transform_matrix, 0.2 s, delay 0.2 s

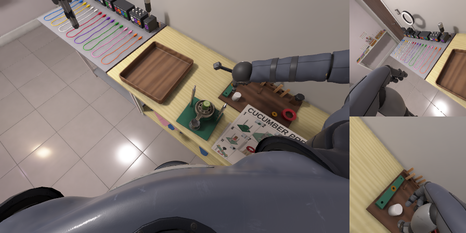R 463 -400 159, -10 -10 -99, 71 -70 0, 19, tips 15 21 125, 15 68 126, 6 43 74, -10 40 66, -21 39 59. L 560 170 524, 1 0 -100, -97 -26 -1, 96, tips 15 12 123, 21 -106 124, 4 -106 125, -13 -107 122, -28 -104 102. Base. Head -12 66. Camera 108 -12 754, 40 -8 -91, -21 -98 0
right matrix: 0.695 0.712 -0.098 0.463 0.705 -0.702 -0.098 -0.400 -0.139 -0.001 -0.990 0.159; gripper: 0.019; thumb: 0.015 0.021 0.125; index: 0.015 0.068 0.126; middle: 0.006 0.043 0.074; ring: -0.010 0.040 0.066; little: -0.021 0.039 0.059
left matrix: 0.260 -0.966 0.006 0.560 -0.966 -0.260 -0.001 0.170 0.003 -0.005 -1.000 0.524; gripper: 0.096; thumb: 0.015 0.012 0.123; index: 0.021 -0.106 0.124; middle: 0.004 -0.106 0.125; ring: -0.013 -0.107 0.122; little: -0.028 -0.104 0.102
base: 0.000 0.000 0.000
head: -0.210 1.153

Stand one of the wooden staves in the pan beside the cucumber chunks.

right matrix: 0.641 0.755 -0.141 0.491 0.736 -0.656 -0.166 -0.500 -0.218 0.002 -0.976 0.144; gripper: 0.005; thumb: 0.015 0.030 0.123; index: 0.015 0.059 0.124; middle: 0.006 0.043 0.073; ring: -0.010 0.040 0.065
left matrix: 0.260 -0.966 0.005 0.560 -0.966 -0.260 -0.001 0.170 0.002 -0.005 -1.000 0.524
